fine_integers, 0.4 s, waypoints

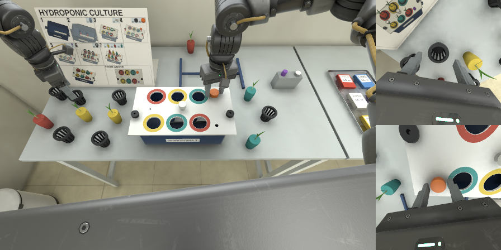R 513 -156 961, 0 0 -100, -15 99 0, 44. L 615 404 935, 0 1 -100, -88 -47 0, 75. Base. Camera 116 -8 1442, 49 -6 -87, -12 -99 0
51276,-15581,96101,2430,-31295,52,4388,61507,40360,93547,-26943,16085,68,7517,0,0,0

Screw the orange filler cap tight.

51234,-15580,96117,8587,-30193,68,4037,61525,40352,93489,-26943,16084,69,7517,-5,0,8
